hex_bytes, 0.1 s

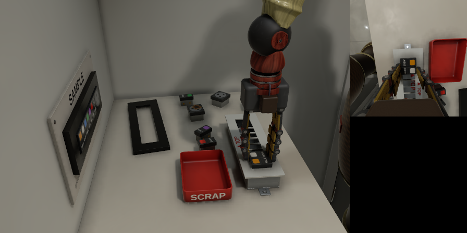R 172 477 649, -1 100 0, -100 -1 -3, 46. Camera 544, -3 50 87, 100 5 0

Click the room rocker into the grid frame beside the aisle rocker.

801809805800800800C24
